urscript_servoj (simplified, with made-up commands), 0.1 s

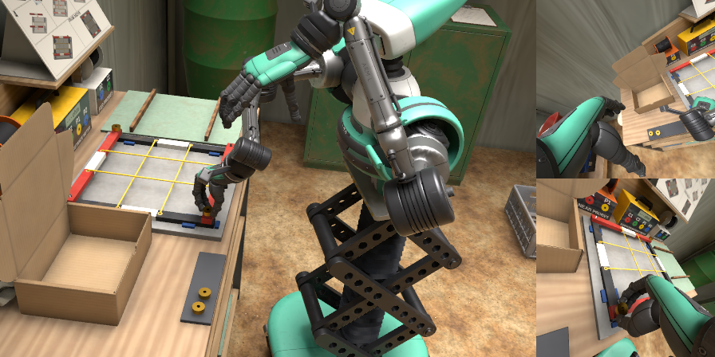R joints 99 -14 -93 69 66 -115 136, 469 119 923, 1 0 -100, 54 -84 1, 16, tips 15 31 124, 23 63 125, 6 60 125, -10 43 56, -22 42 51. L joints 116 67 -48 104 88 -114 34, 412 323 1268, 0 0 -100, -100 0 0, 96, tips 15 12 123, 21 -106 124, 4 -106 125, -13 -107 122, -28 -104 102. Torso joints 220. Base. Camera 589 1151 1701, -20 -81 -55, -98 18 9
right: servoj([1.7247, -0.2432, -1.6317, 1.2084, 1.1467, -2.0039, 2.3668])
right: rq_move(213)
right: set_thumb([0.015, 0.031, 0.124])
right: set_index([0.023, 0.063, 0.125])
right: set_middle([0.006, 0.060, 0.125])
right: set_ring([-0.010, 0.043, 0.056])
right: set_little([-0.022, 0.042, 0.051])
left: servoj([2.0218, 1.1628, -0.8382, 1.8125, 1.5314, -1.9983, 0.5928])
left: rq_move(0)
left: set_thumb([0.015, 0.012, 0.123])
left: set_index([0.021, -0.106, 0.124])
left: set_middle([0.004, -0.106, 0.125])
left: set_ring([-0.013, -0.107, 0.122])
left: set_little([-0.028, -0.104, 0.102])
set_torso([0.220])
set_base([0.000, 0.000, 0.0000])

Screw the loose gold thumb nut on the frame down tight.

right: servoj([1.7271, -0.2341, -1.6333, 1.2210, 1.1422, -1.9908, 2.3332])
right: rq_move(210)
right: set_thumb([0.015, 0.030, 0.124])
right: set_index([0.023, 0.064, 0.125])
right: set_middle([0.006, 0.061, 0.125])
right: set_ring([-0.010, 0.043, 0.057])
right: set_little([-0.021, 0.042, 0.051])
left: servoj([2.0210, 1.1628, -0.8387, 1.8111, 1.5307, -1.9973, 0.5914])
